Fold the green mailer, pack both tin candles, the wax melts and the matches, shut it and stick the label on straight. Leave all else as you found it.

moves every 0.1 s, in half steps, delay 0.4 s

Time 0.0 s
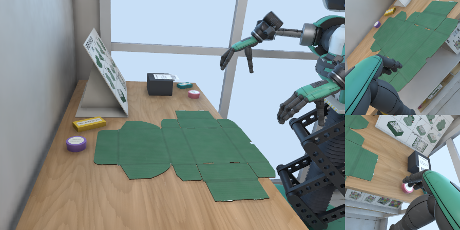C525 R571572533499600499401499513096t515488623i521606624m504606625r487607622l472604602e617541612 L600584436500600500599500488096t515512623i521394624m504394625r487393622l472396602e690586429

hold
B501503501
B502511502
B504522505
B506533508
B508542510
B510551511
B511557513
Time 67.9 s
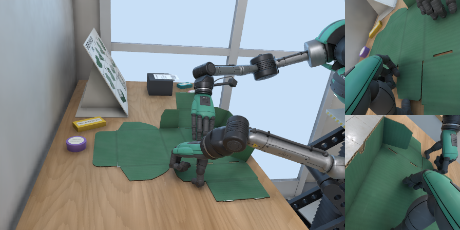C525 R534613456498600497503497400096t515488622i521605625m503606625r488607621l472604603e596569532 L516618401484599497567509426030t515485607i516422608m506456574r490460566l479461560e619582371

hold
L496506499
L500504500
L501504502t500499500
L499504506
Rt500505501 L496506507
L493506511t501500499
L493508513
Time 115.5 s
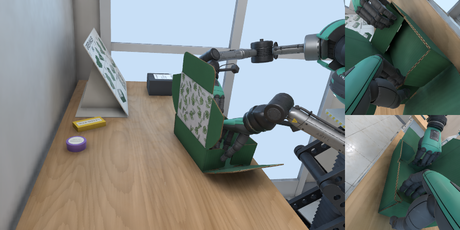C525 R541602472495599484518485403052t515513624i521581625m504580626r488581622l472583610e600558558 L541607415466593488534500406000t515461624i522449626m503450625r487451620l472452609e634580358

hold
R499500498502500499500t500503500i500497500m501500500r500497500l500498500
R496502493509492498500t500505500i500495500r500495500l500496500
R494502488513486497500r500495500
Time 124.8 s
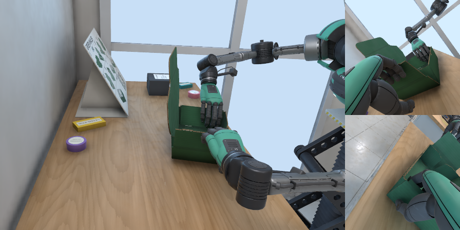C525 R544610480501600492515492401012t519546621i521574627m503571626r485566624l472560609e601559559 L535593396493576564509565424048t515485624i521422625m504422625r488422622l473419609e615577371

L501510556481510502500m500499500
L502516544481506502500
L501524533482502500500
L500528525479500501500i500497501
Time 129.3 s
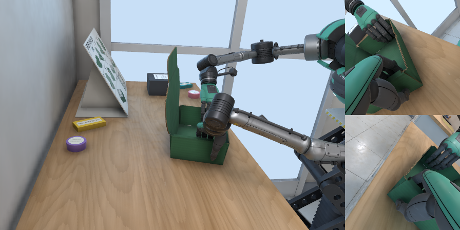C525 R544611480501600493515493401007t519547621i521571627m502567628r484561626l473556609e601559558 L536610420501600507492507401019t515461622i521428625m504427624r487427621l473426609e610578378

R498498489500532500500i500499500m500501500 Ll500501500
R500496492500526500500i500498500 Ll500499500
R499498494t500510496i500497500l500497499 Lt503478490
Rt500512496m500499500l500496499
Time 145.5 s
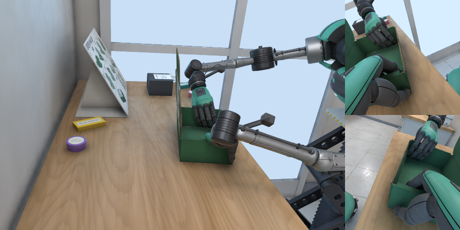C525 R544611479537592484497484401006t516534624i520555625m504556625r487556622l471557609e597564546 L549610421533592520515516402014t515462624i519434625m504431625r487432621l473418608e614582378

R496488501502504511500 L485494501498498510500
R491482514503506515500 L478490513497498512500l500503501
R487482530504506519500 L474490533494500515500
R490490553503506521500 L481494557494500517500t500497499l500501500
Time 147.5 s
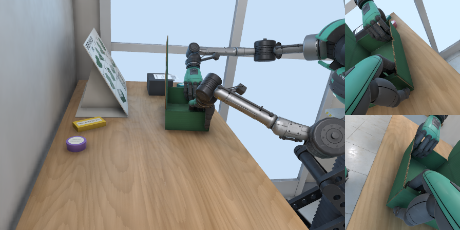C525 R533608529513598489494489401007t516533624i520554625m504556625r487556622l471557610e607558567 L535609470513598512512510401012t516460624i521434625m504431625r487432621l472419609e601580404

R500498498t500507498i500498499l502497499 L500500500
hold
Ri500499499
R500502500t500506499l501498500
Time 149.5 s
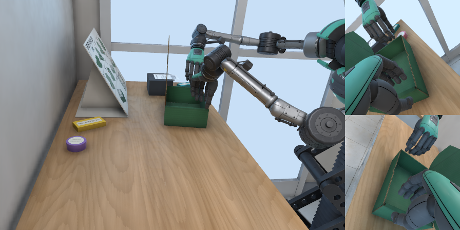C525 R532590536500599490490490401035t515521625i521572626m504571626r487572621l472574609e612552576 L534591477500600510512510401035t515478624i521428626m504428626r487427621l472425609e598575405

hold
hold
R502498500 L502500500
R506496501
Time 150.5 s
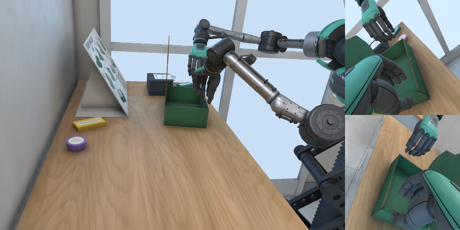C525 R534584536499599490490490401035t515521625i521572626m504571626r487572621l473575609e614550578 L535587477499600509512509401035t515478624i521428626m504428626r487427621l472425609e597573403

Lt500519502i501483502m501485502r501521487l503513497
Lt500527500i502473500m502474501r502532466l506529483
Lt500526497i502475497m502472499r503527456l507535461
Lm501480498r501512462l503522458
Lr501501478
hold
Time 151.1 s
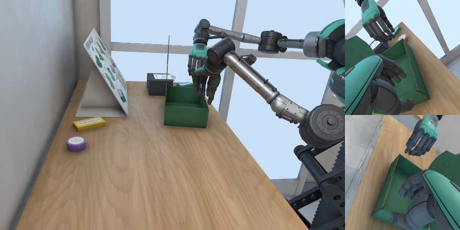C525 R534585536499599490490489401035t515521625i521572626m504571626r487572621l473575609e614550578 L535587477499600509512509401050t515486626i521419627m504422626r487435618l473429609e597573403

Lr500499496
Ll501500498
Rt499498500i501504501m500502500
Rt499489501i501514502m500509501r501490496l501496499 Ll501500498
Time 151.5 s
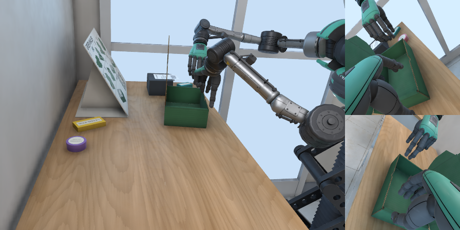C525 R534585536499599490490489401035t515521625i521572626m504571626r487572621l473575609e614550578 L535587477499600509512509401096t515511623i523397625m506394626r490461570l479462565e597573403

Rt499477500i502523501m501521501r501477482l504480492
Rt500472499i502524499m502528501r502470462l506466475 Ll500499499
Rt501477497i502520497m502525499r502479452l505470459
Ri501512497m501515498r502491468l502484463 Ll500499499
Rl500497477
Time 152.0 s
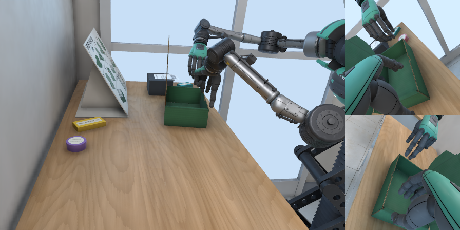C525 R534585536499599490490489401042t515519625i521577627m504574626r487570621l473574609e614550578 L535587477499600509512509401096t515512623i523396625m506394626r490460566l479462561e597573403

Rr500500498l500501490
Rr500501496
Rl501501498
R504500493500502500500r500500498 L498500481500496502500
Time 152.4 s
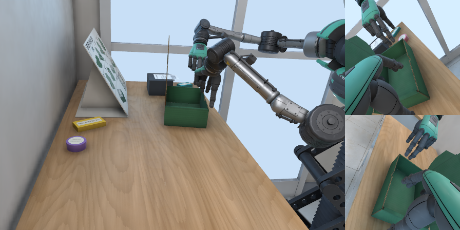C525 R534585536499599490490489401096t515490624i523604625m506604626r490540572l479538570e614550578 L535587477499600509512509401096t515512623i523396625m506394626r490460566l479461560e597573403

R509500479502506499500r500500499 L491502440497486505500
R512498466504510499500 L483504404492478506500
R514498458504510499500 L481506387492476506500
R514498458502510499500 L483506387492476506500
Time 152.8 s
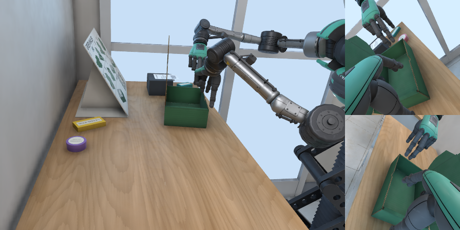C525 R534585536499599490490489401096t515488623i523605625m506606625r490540567l479539560e614550578 L535587477499600509512509401096t515512623i523396625m506394626r490460566l479461560e597573403

R513500462502510499500 L482506391490476508500
R513500462502512500500 L482506393490476508500
R513502462504512501500 L482508391490476506500
R513500460502510499500e505490505 L483506389492476506500
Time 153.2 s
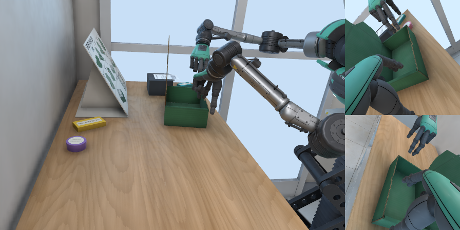C525 R535584531499600491485491401096t515488623i523605625m506606625r490540567l479539560e616551579 L533587464495600506522507403096t515512623i523396625m506393626r490460566l479461560e601575393

R513500460502510499500e501492502 L482506391492478506500
R513498462502512499500 L480506391490478508500
R513502462504512499500 L480508391490476508500
R511500461504510499500 L480506391490476508500
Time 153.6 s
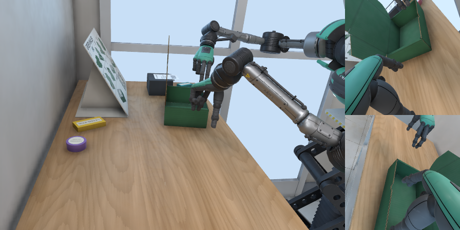C525 R538585522499600494477494403096t515488623i523605625m506606625r490540567l479539560e617551580 L529589438489599498540502408096t515512623i523396625m506393626r490460566l479461560e607576380

R513500460502510499500 L482506391492476506500
R513500460502510500500 L482506391492476506500
R513500462502510500500 L482508391492476506500
R513500462504510499500 L480506391490476508500
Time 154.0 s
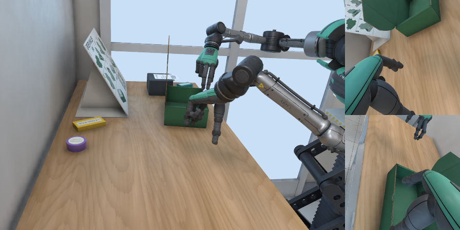C525 R541585515499600496470496405096t515488623i523605625m506606625r490540567l479539560e618550581 L525590418485598491552500415096t515512623i523396625m506393626r490460566l479461560e614575370

R511500461504512499500 L480506393490476508500
R510500467502510499500 L480508393490476508500
R506498483 L480508391490476508500
L480506391490476508500
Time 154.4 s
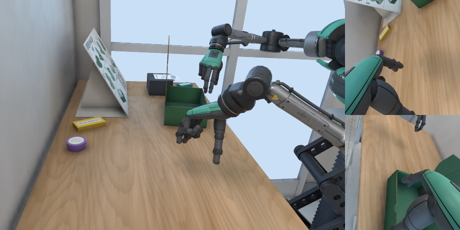C525 R543585507499600498462498407096t515488623i523605625m506606625r490540567l479539560e617550580 L521591393483597482567498426096t515512623i523396625m506393626r490460566l479461560e619573364

L480504393492476508500
L480504393492476508500
R500500500 L480506391490476508500
L484506410492480506500
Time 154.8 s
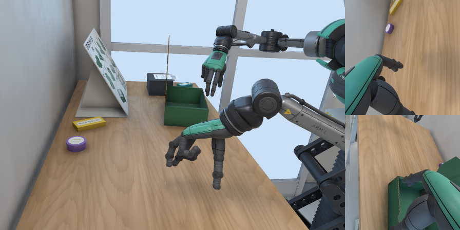C525 R545585501500600500457500410096t515488623i523605625m506606625r490540567l479539560e615550578 L517593373481595474578498437096t515512623i523396625m506393626r490460566l479461560e622571360

L490502453
L497500487
hold
hold
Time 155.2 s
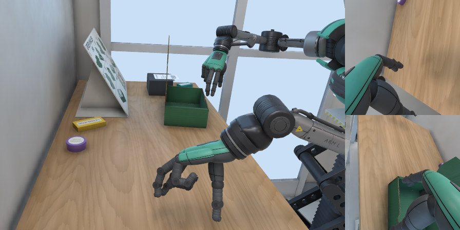C525 R545585501500600500457500410096t515488623i523605625m506606625r490540567l479539560e615550578 L514594350482592465587499451096t515512623i523396625m506393626r490460566l479461560e622568359

L501500502
hold
hold
hold
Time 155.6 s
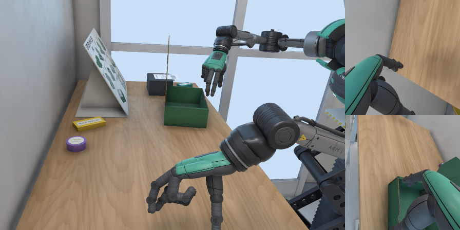C525 R545585500500600500457500410096t515488623i523605625m506606625r490540567l479539560e615550578 L512594341482591462590500457096t515512623i523396625m506393626r490460566l479461560e621568359

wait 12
R500498500 L500496500
R502486499e501504496 L500484500e500488500
R502468499500500502500e503508488 L500466500500500502500e501474506
R502450499e505504481 L502448499e499460512
R502444500e503494476 L502442500e496454516
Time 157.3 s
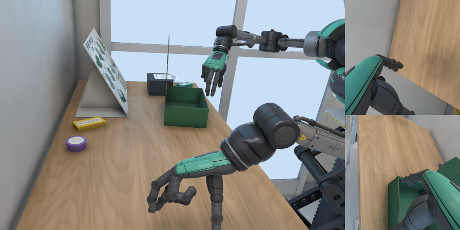C525 R545585501500600500457500410096t515488623i523605625m506606625r490540567l479539560e615550578 L512594341482591462590500457096t515512623i523396625m506393626r490460566l479461560e622568359

R502450500e503490476 L502450500e494454515
R500458500e503488476 L500458500e496456516
R498466500e505488477 L498468500e498458516
R500482500e505496477 L498482500e497468514
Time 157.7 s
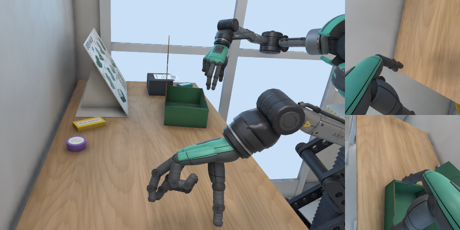C525 R545579500499600500457499410096t515488623i523605625m506606625r490540567l479539560e615550576 L512588341481590461590500457096t515512623i523396625m506393626r490460566l479461560e622563360

Re502508484 L500496500499500498500e498486510
R500504500502500499500
L500502502
hold
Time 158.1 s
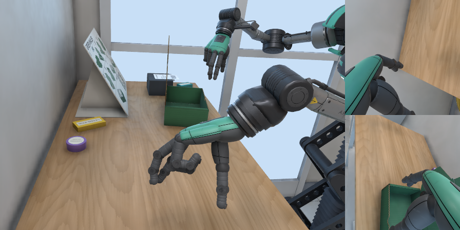C525 R545569500499600499456499410096t515488623i523605625m506606625r490540567l479539560e616548572 L512578341481590462590500457096t515512623i523396625m506393626r490460566l479461560e621554363

hold
B501500499
B504500494
L500498500 B510500484
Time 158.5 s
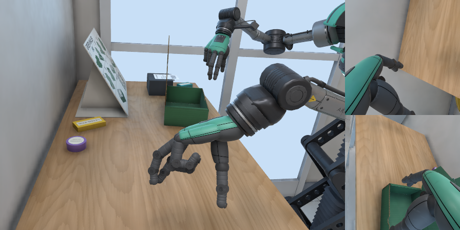C525 R545569500500600501456501410096t515488623i523605625m506606625r490540567l479539560e617548570 L512579341482590461590499457096t515512623i523396625m506393626r490460566l479461560e620552364

B517501471
B525501460
B531501451
B535500444
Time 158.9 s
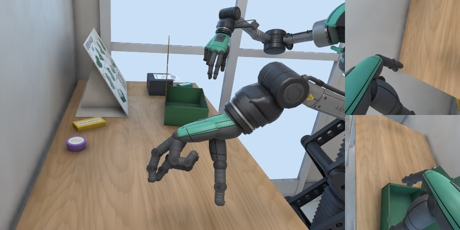C525 R545569502500600501455501410096t515488623i523605625m506606625r490540567l479539560e616548570 L510578343482590461590499456096t515512623i523396625m506393626r490460566l479461560e619552365

B537500439
B538500437
B538500438
B536500442
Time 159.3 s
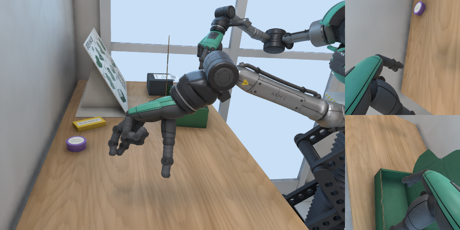C525 R539569517500600501445501416096t515488623i523605625m506606625r490540567l479539560e618548576 L486578363477590464584499446096t515512623i523396625m506393626r490460566l479461560e600552371

B533500448
B527500455
B521500465
B514501477
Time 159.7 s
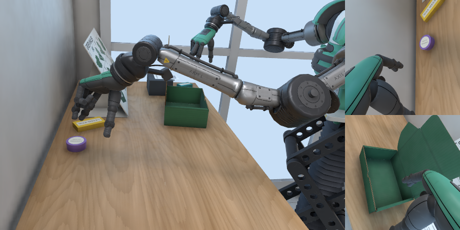C525 R534569540500600500431501427096t515488623i523605625m506606625r490540567l479539560e622548584 L455578398472590468573499432096t515512623i523396625m506393626r490460566l479461560e569552386

B507501490
hold
hold
hold
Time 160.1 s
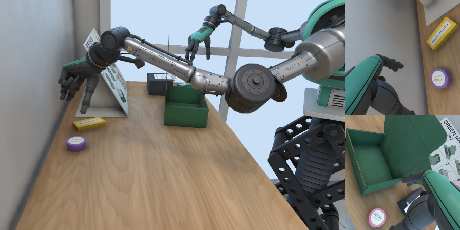C525 R532570557501600500423501436096t515488623i523605625m506606625r490540567l479539560e626548590 L437579425468590471565499424096t515512623i523396625m506393626r490460566l479461560e547552401

hold
hold
hold
hold
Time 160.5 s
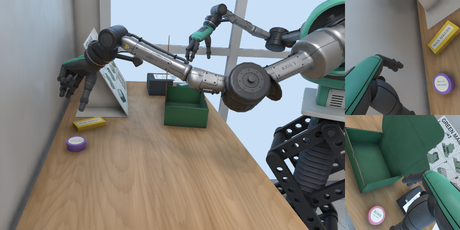C525 R533569558500600500423501437096t515488623i523605625m506606625r490540567l479539560e627548591 L436578427468590472564499423096t515512623i523396625m506393626r490460566l479461560e544552403

hold
hold
hold
hold
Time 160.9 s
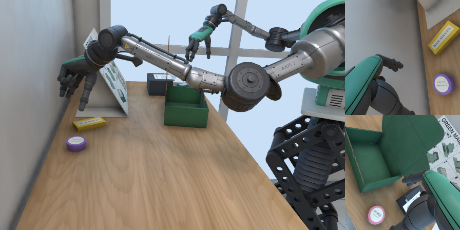C525 R533569558500600500423501437096t515488623i523605625m506606625r490540567l479539560e627548591 L436578427468590472564499423096t515512623i523396625m506393626r490460566l479461560e544552403

hold
hold
hold
hold
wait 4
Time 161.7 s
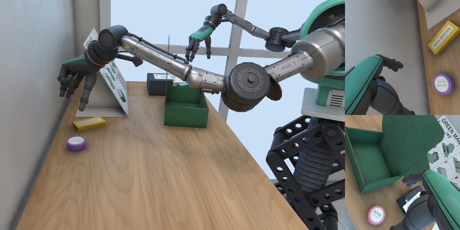C525 R533569558500600500423501437096t515488623i523605625m506606625r490540567l479539560e627548591 L436578427468590472564499423096t515512623i523396625m506393626r490460566l479461560e544552403

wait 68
R500506500t500503501i500499500m500499500 L500504500t500497501i500501500m500501500
R500538502t500505502i500497501 L501530502t500495502i500502501
R497576505t500509503m500497501r500500499l500500499 L503560505t500491502m500503500r500500499l500500499
R497598505t500502501m500498500 L503578507t500498501m500502500r500500499
R495600505t500502500i500502499m500499500 L500580508502500500500t500498501i501499500m501500500r501500500
R497598505500498502500t500506501i500499500m500497500r500500499l500500499 L502580509t500496501i500502500m500502500r500500499
R497592505t500513502i500496501m500494501r500500497l500500497 L503574507t500501500i500499500m501500500r500500501
R499560504t500513502i500497501m500493501 L501546504t500496501i500501500m500503500r499500500
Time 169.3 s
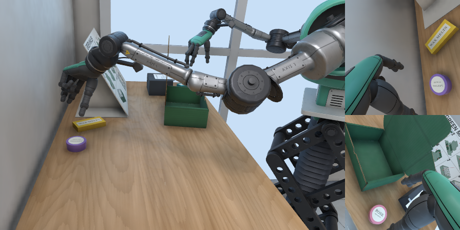C525 R533576558501600500423501437095t515493624i523601626m506605625r490540566l479539560e628551591 L436584427468590472564499423095t515507624i523398626m506395626r490460566l479461560e545554403

R500524502t500494499i501506499m500501500r500500501l500500502 Lt500491501i500501500m500505500r500500498l500499498
Rt499488498i501506498m500503499l500500502 L500500500t500486502i500504501m500507501r500500497l501500497
Ri501506498 Lr500500497l501499497
Rl500500501 Lt500512498i501493498m500498500r500500502l500500502
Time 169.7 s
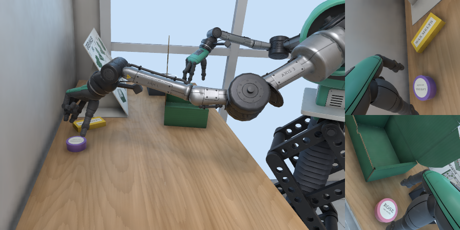C525 R532594559500600500423500436087t515497625i523598627m506602626r490540565l479539559e630558588 L436598429468591473564500423090t515504625i523401626m506396626r490460565l479461559e547559405

Ri500506498 Lm500496499r500500502l500500502
Rt500499500 L500498498
R498498500 Lr500500501l500500501
Lr500500501
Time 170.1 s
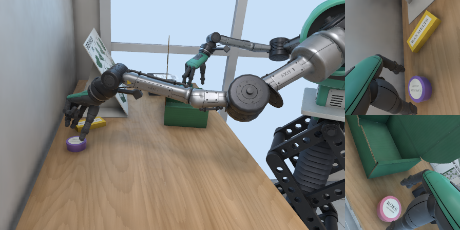C525 R531600560500600500423500436090t515494625i524598627m506601625r490540566l479539559e631559587 L436603429467591473564500423073t515493627i523406628m507403626r490460563l479461556e547560406

hold
hold
L500502500t500496500i500498499m500505500
L500506500i500498499
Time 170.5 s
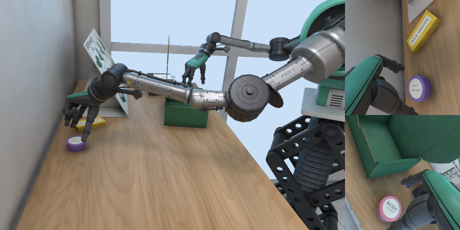C525 R531600560500600500423500436093t515493624i523600626m506601625r490540566l478539560e631559587 L436603429467591473564500423091t515507625i524403627m507399625r490460565l479461558e547560405

L500510500t500496500
L500512500i500497498
L500512500i500496498
L500512500i500495498
L500512500t500496500i500494498m500502500
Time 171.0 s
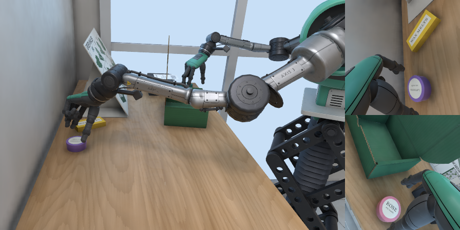C525 R531599560500600500423500436093t515492624i523600626m506601625r490540566l478539560e630559587 L436603429467591473564500423085t515504625i523404627m507403625r490460566l478461559e547560406

L502512500t500500499i501495498m499500500
L502512500t500501500i501496498m500499500
L500512500i501497498m500499500
L500512500i500497498
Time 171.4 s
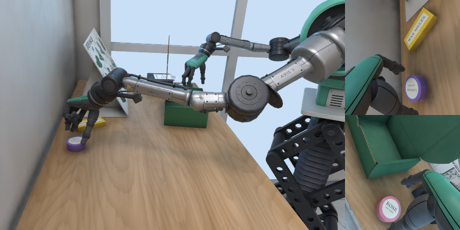C525 R531599560500600500423500436093t515492624i523600626m506601625r490540566l478539560e630559587 L436606429467591473564500423083t515503625i523405627m507404625r490460566l478461559e547560406

L500510502i500496498
L500512500i500496498
L500510500t500496500i500493498m500502500
L500510500t500489501i500497499m500506500r500499498l501500498
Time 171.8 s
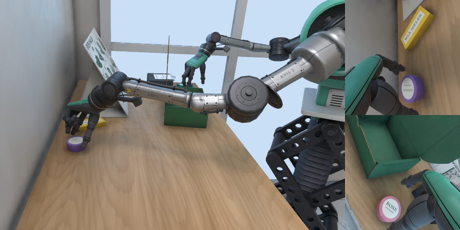C525 R531599560500600500423500436093t515492624i523600626m506601625r490540566l478539560e630559587 L436609429467591473564500423084t515503624i523405627m506404625r490460566l478461559e548561407

L500512500t501483501i500501500m500509500r500500497
L500512500t500504499i501496498m500498500r500500501l500500501
L502512500i501495498
L502512500i501493498
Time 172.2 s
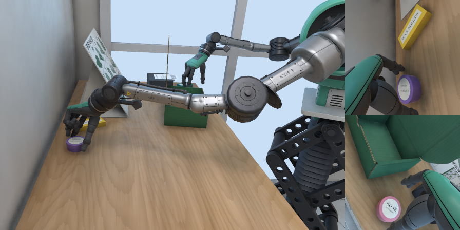C525 R531599560500600500423500436093t515492624i523600626m506601625r490540566l478539560e630559587 L436611429468591473564500423083t515502625i523404627m506404625r490460566l478461559e547561408

L500512500t500505500
L500498500
Li501496498
Lt500495500i501493498m500502500r500500499
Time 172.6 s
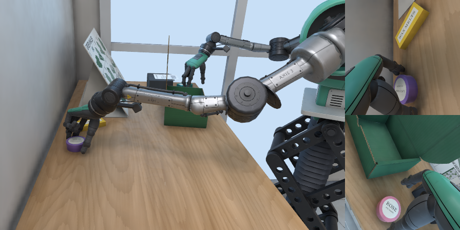C525 R531599560500600500423500436093t515492624i523600626m506601625r490540566l478539560e630559587 L436613429467590473564500423080t515500624i523405627m506405625r490460566l478461560e547562408

Lt500488501i500496499m500505500r500500497l501500498
Lt500483501i500499500m500508500l501500497
Lt500486501i500503501r500500497
Lt500503499i501497498m500503500r500500502l500500501
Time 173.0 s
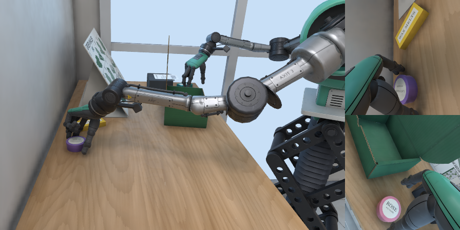C525 R531599560500600500423500436093t515492624i523600626m506601625r490540566l478539560e630559587 L436613429467591473564500423083t515503625i523405627m506404625r490460566l478461560e548562408

Lt500504499m500505500
Lt500504499i501498498m500505500
Lt500499499i500503499m500505500
Lt500497500i500505500m500505500
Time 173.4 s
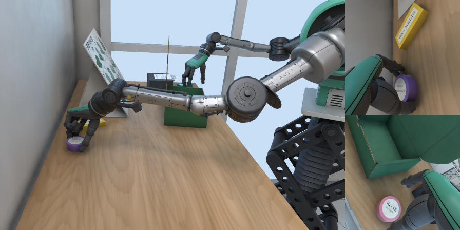C525 R531599560500600500423500436093t515492624i523600626m506601625r490540566l478539560e630559587 L436613429467590473564500423065t515488626i523404627m506411625r490460563l479461557e547562408

Lt500497500i500506500m500505500
Lt500496500i500506500m500505500
Li500506500m500505500
Lt500502500i500506500m500499500
